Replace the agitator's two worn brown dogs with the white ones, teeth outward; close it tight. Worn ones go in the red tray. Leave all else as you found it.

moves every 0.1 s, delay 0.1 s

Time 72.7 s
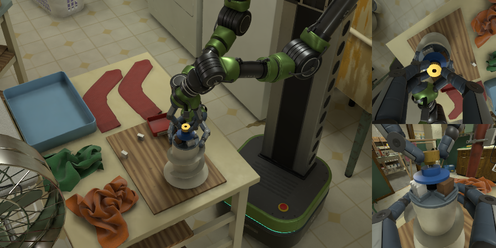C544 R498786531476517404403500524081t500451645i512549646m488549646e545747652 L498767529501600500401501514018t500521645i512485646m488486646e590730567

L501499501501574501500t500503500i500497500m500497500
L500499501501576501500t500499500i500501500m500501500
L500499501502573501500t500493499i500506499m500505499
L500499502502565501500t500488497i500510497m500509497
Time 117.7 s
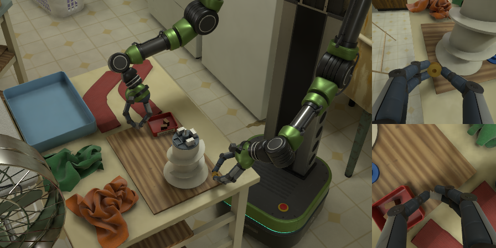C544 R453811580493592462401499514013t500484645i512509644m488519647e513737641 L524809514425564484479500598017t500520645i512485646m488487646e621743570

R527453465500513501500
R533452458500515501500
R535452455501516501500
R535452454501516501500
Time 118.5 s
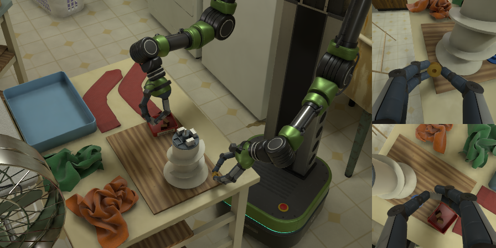C544 R472780552479593469411495545013t500484645i512509644m488519647e529742637 L524809514425564484479500598018t500520645i512484647m488487646e621743570

R537458451501516501500
R539464448501516501500
R540473447501516501500
R537487451500514501500
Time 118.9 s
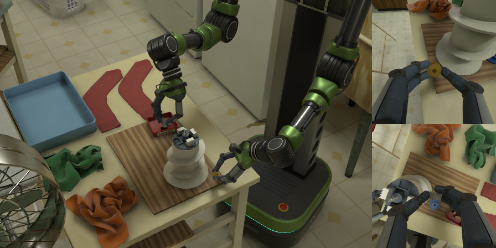C544 R482770538473593475419493558013t500484645i512509644m488519647e530741632 L524809514425564484479500598018t500520645i512484647m488487646e621743570

R531500459500512501500
R522510472500508501500
R513513485
R506511494
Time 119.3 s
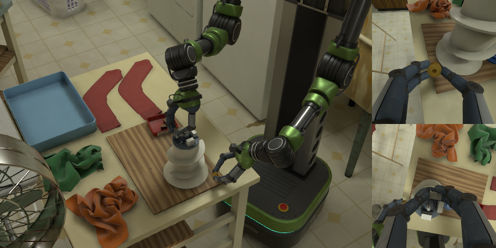C544 R491769525469593479427491568013t500484645i512509644m488519647e533739624 L524809514425564484479500598018t500520645i512484647m488487646e621743570

hold
hold
hold
hold
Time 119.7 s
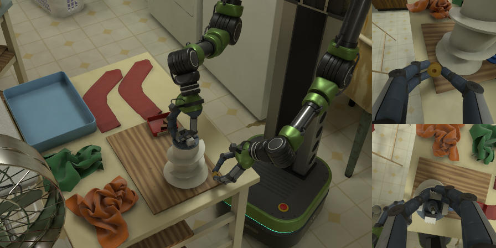C544 R492772524469593479428492569013t500484645i512509644m488519647e534739624 L524809514425564484479500598018t500520645i512484647m488487646e621743570

R500500501
R500502501
R499503501501500499500
R499504502
R500505501
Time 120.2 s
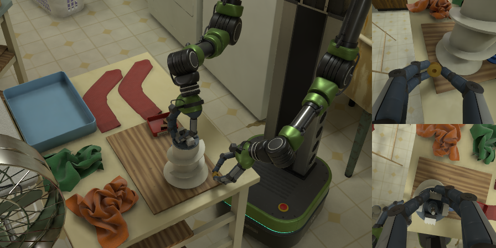C544 R491772524470593479428492569013t500484645i512509644m488519647e534739624 L524809514425564484479500598018t500520645i512484647m488487646e621743570

R501505502
R501504501
R501503502
R501503501
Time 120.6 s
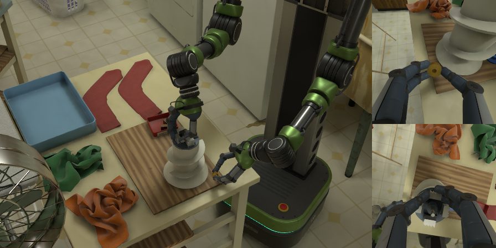C544 R491774524470593480428492569013t500484645i512509644m488519647e533738624 L524809514425564484479500598018t500520645i512484647m488487646e621743570

R501503501
R501503501
hold
hold
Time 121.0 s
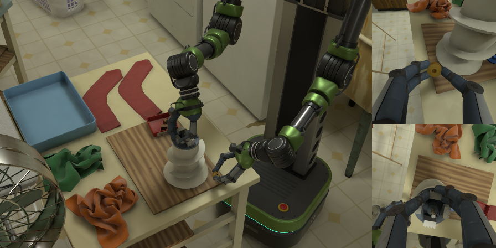C544 R492775524470593480428492569013t500484645i512509644m488519647e534739624 L524809514425564484479500598018t500520645i512484647m488487646e621743570

hold
Rt500503499m500493498
Rt500499500m500499500
Rt500498500i500502500m500502500
R500500501t500497500i500503500m500503500
Rt500497500i500505500m500504500
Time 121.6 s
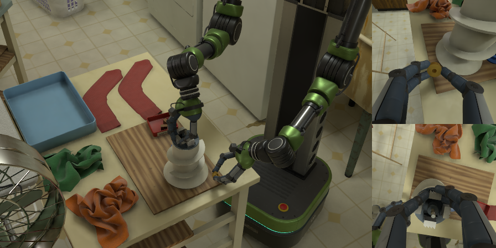C544 R492775524470593480428492569016t500482645i512510644m488520647e534739624 L524809514425564484479500598018t500520645i512484647m488487646e621743570

Rt500497500
Rt500497500i500507501m500501499
Ri500507502
R501495501i500506502
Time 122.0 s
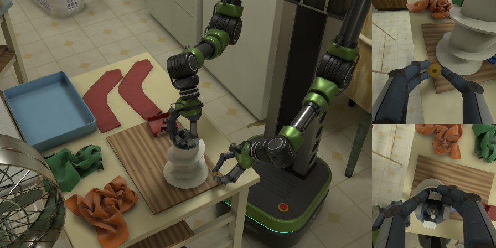C544 R491776524470593480428492569024t500479645i512516645m488523647e534739624 L524809514425564484479500598018t500520645i512484647m488487646e621743570

R501488501t500499500i500504501m500499500
R497479508501500500500t500494501i500507501m500504501
R491472520502501498500m500504500
R482471536503501496500
